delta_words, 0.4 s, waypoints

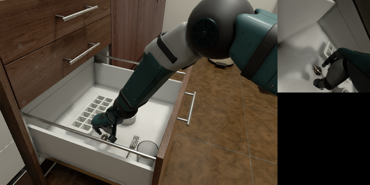R -93 587 533, 14 97 18, -89 5 46, 27, tips 15 18 125, 15 76 125, 6 43 74. Camera 625, 4 58 82, 100 -6 0

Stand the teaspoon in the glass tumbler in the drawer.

R left 9 up 1 away 5 tipaway 7 ccw 11 tipright 4 close 1t500501500i500501500m499500500
